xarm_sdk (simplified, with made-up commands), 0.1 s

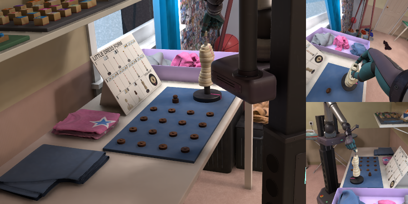R 580 -50 319, 32 26 -91, 63 -78 0, 14, tips 15 25 124, 15 64 126, 6 44 68, -10 41 61, -21 40 55. Base. Camera -1131 863 783, 87 -33 -37, -38 -92 -7
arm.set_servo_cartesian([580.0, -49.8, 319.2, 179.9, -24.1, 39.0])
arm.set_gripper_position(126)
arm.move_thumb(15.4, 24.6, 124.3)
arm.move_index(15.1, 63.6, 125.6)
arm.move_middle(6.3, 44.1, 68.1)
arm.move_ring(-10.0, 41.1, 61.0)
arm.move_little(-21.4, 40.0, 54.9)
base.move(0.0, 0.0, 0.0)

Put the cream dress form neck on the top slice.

arm.set_servo_cartesian([576.9, -52.1, 317.5, 179.9, -24.0, 39.2])
arm.set_gripper_position(0)
arm.move_thumb(15.0, 30.0, 123.4)
arm.move_index(15.5, 58.7, 124.6)
arm.move_middle(6.2, 44.0, 67.9)
arm.move_ring(-10.2, 40.9, 61.1)
arm.move_little(-21.0, 39.9, 54.9)
